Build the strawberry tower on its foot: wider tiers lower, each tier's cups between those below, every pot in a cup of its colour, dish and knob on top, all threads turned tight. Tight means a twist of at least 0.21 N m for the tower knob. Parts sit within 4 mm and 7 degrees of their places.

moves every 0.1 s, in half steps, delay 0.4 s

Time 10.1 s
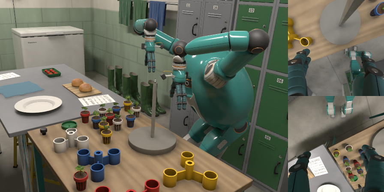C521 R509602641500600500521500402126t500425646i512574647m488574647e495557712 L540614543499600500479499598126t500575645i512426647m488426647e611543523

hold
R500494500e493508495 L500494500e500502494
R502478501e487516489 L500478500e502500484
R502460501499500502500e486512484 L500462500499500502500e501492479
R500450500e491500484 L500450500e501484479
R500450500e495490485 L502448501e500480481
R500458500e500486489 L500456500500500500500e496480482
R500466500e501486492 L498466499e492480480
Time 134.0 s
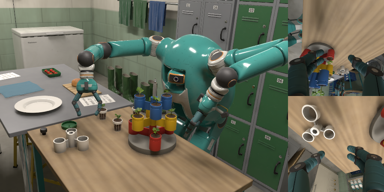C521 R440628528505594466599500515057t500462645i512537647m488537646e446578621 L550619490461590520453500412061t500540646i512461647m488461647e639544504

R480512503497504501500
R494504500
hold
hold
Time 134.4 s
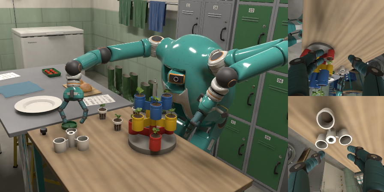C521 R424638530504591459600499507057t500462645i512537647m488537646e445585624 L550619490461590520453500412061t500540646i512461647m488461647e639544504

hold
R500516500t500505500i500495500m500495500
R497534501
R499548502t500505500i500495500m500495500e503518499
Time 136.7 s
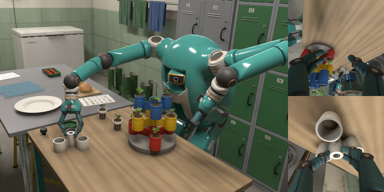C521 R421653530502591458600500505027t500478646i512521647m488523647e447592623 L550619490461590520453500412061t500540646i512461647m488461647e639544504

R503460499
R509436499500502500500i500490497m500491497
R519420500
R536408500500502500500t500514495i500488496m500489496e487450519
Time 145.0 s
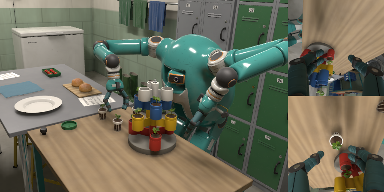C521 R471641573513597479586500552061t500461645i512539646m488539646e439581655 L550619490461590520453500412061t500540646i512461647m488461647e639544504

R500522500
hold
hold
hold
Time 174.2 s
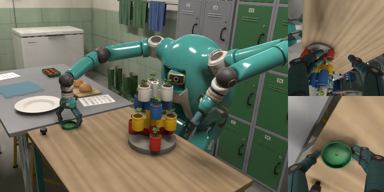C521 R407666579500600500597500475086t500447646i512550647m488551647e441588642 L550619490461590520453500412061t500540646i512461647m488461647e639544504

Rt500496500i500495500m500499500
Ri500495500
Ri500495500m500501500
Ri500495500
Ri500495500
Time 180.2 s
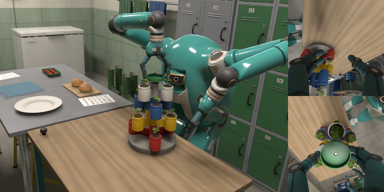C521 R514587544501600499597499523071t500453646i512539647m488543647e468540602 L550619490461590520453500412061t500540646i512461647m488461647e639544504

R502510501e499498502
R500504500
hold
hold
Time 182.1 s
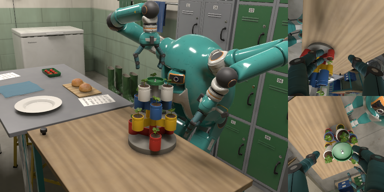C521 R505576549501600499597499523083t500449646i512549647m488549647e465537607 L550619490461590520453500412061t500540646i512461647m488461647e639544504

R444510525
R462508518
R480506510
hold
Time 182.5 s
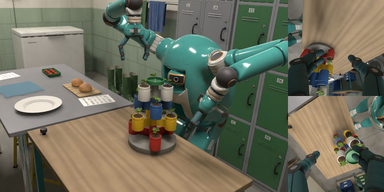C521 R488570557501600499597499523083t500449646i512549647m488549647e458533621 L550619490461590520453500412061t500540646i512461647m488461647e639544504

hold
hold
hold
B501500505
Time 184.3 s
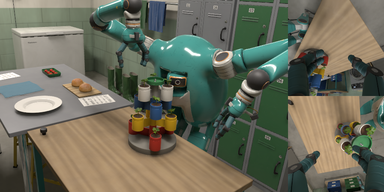C521 R490572533501600500589499546083t500449646i512549647m488549647e447535591 L573619481457590510476500403061t500540646i512461647m488461647e656544517

hold
R486510503500506500500t500509500i500492500m500492500
R468522506500512500500t500512500i500488500m500489500
R446536508500518500500i500488500m500489500
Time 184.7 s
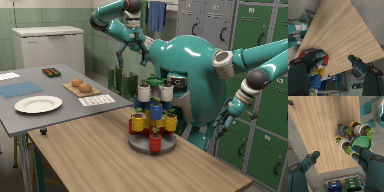C521 R490572533501600499589499546083t500449646i512549647m488549647e447535591 L573619481457590510476500403061t500540646i512461647m488461647e656544517

R432544512500522500500t500506500i500488500m500488500
R421552512500526500500t500505500i500495500m500495500
R415556512500530500500t500504500i500495500m500495500e462528546
R410558512500530500500t500505500i500497500m500496500e467526545
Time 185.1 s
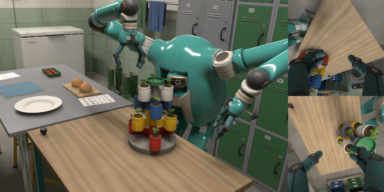C521 R485575534501600499592499540066t500458646i512541647m488541647e445536593 L573619481457590510476500403061t500540646i512461647m488461647e656544517

R410558512500530500500t500501500i500499500m500499500e469530544
R411560510501530503500t500505499i500496499m500496499e473532539
R412558513501530503500t500503500i500499500m500499500e478526537
R412556513500530500500t500505499i500496499m500496499
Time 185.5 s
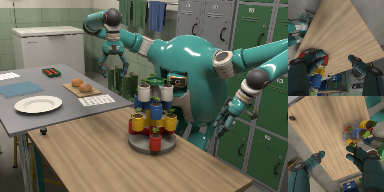C521 R467587537501600499598499521052t500464646i512533647m488534647e437543602 L573619481457590510476500403061t500540646i512461647m488461647e656544517

R412560513500530500500t500500501i500501500m500501500
R412558513499530502500t500499500i500501500m500501500
R414560514499530502500
R414560516500532500500
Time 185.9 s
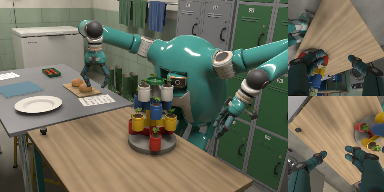C521 R448600540501600500600499498045t500468645i512530646m488531647e431549610 L573619481457590510476500403061t500540646i512461647m488461647e656544517

R415562516500530500500
R415562518500530500500e493522512
R415562518501530503500
R417562519499530502500
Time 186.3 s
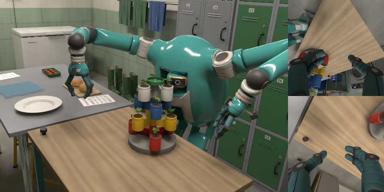C521 R429613542500600499597499475046t500468645i512531646m488531646e427556616 L573619481457590510476500403061t500540646i512461647m488461647e656544517

R419566519500530500500
R418562521500530500500
R420562522500530500500
R426560522499528502500
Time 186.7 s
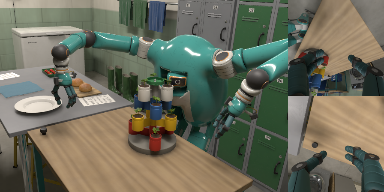C521 R410626546500600500588500453046t500468645i512531646m488531646e426562619 L573619481457590510476500403061t500540646i512461647m488461647e656544517

R433554520501526503500
R448542515499520502500
R464530512500514500500
R480514508
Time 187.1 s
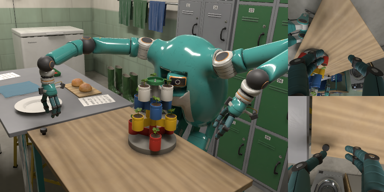C521 R392640551501600500575499434046t500468645i512531646m488531646e425570617 L573619481457590510476500403061t500540646i512461647m488461647e656544517

hold
R500500500
hold
hold
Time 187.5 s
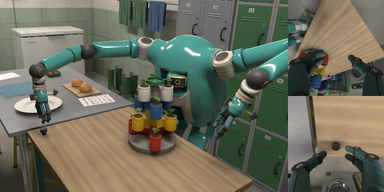C521 R381648555501600500566500425046t500468645i512531646m488531646e426577613 L573619481457590510476500403061t500540646i512461647m488461647e656544517

R500518500t500501500m500499500e501502496
R499536497t500504500i500497500m500497500
R499546497t500503500
R501550498t500503500
R500542500t500508498i500494499m500494499
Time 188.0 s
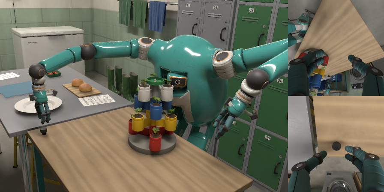C521 R381649555500600500566500425046t500468645i512531646m488531646e426577612 L573619481457590510476500403061t500540646i512461647m488461647e656544517

R500532500499502502500t500502500i500499500m500498500
R500518500t500506499i500495499m500495499
R500508500500500500500t500497501i500501501m500501501
hold
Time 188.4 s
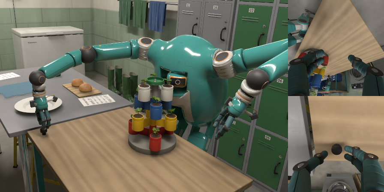C521 R381659554500600500566500425040t500471645i512528646m488528646e427583609 L573619481457590510476500403061t500540646i512461647m488461647e656544517

hold
Rt500504500i500496500m500496500
Ri500495500m500494500
Ri500495500
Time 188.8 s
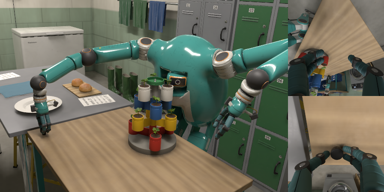C521 R381662554500600500565500424032t500476645i512525646m488525646e428585609 L573619481457590510476500403061t500540646i512461647m488461647e656544517

Rt500504500i500495500m500494500
Rt500504501i500495500m500494500
Rt500499501i500495500m500499500
Rt500503499i500498499m500497499
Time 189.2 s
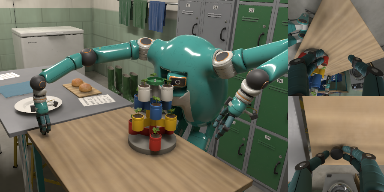C521 R381662554500600500566500424029t500477645i512523647m488522647e428585609 L573619481457590510476500403061t500540646i512461647m488461647e656544517

R500500500t500509497i500495498m500494498
Rt500514495i500492497m500490497
Rt500513495i500491497m500490496
R500496500t500513495i500489497m500488496
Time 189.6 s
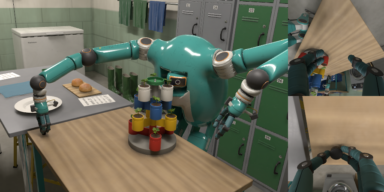C521 R381662554500600500565500424025t500477646i512520647m488519647e428585609 L573619481457590510476500403061t500540646i512461647m488461647e656544517

R502482501500498500500
R506464500500496500500
R522450499500486500500
R541440498500474500500
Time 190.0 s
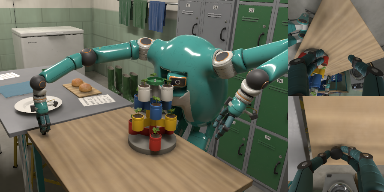C521 R381662554500600500566500424023t500479645i512519647m488519647e428585609 L573619481457590510476500403061t500540646i512461647m488461647e656544517

R558432500500468500500e488444545
R566428500500466500500
R568430499500464500500
R571432498501462498500
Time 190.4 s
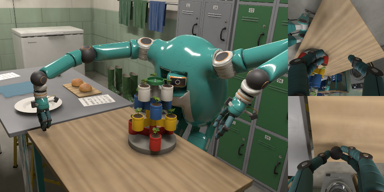C521 R384654554500600500571500430022t500479645i512519647m488518647e425578615 L573619481457590510476500403061t500540646i512461647m488461647e656544517

R572432496501464498500
R573434497500464500500
R574436495500464500500
R574438495501464498500
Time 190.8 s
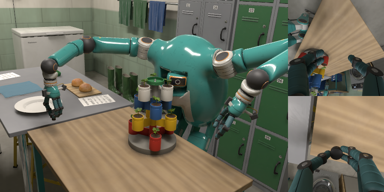C521 R397640554499600500585501448022t500479645i512519647m488518647e424569622 L573619481457590510476500403061t500540646i512461647m488461647e656544517

R574438495501464498500e505468498
R576438496501464498500e506466494
R579438494501464498500
R579440494500464500500
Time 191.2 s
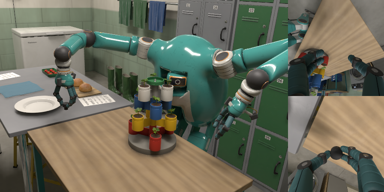C521 R413626553499600500596501473022t500479645i512519647m488518647e424562627 L573619481457590510476500403061t500540646i512461647m488461647e656544517

R579444494500464500500
R579444493501464498500
R580444491501464498500
R582446491500464500500
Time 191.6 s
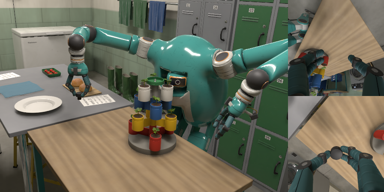C521 R432611552500600500600500504022t500479645i512519647m488518647e426554626 L573619481457590510476500403061t500540646i512461647m488461647e656544517

R584448492500464500500e518468462
R584450492503464499500
R584452490501464498500
R584456490501464498500
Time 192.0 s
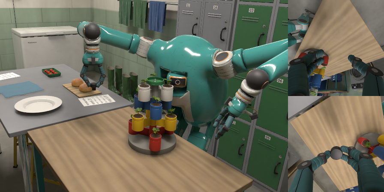C521 R448600551500600500596500528022t500479645i512519647m488518647e428551622 L573619481457590510476500403061t500540646i512461647m488461647e656544517

R587458489500464500500
R589460490500464500500e534470448
R591464488500464500500e538470448
R594468487501464498500e542476443
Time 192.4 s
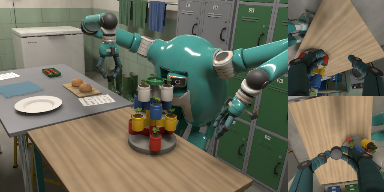C521 R466589549500600500585500553022t500479645i512519647m488518647e432545613 L573619481457590510476500403061t500540646i512461647m488461647e656544517

R595478485501464498500e545482440
R593486485500464500500e549482441
R588502487500468500500
R579512488499470497500
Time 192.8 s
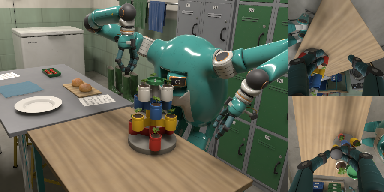C521 R485580547499600500567501574022t500479645i512519647m488518647e439538601 L573619481457590510476500403061t500540646i512461647m488461647e656544517

R557522491499476497500
R534522493500484500500
R517514495500492500500
R505506498
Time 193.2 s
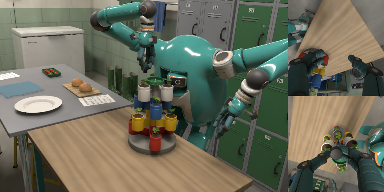C521 R506577544499600500545500589022t500479645i512519647m488518647e449535588 L573619481457590510476500403061t500540646i512461647m488461647e656544517

hold
hold
hold
R500504500498500499500
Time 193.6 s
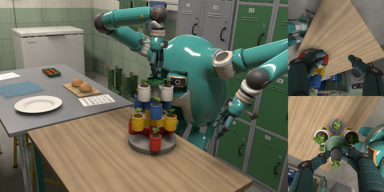C521 R515581542500600500532500595022t500479645i512519647m488518647e454537582 L573619481457590510476500403061t500540646i512461647m488461647e656544517

R499508502496500499500
R497508501
R498508499
R500506500
